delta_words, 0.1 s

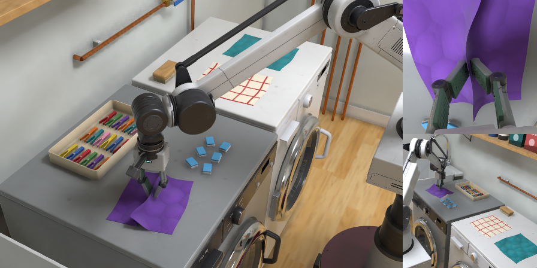R -103 924 928, 0 100 0, -98 0 21, 3. Camera 953, 1 62 79, 100 -2 0

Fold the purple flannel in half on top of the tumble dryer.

R up 22 tipaway 0 close 3
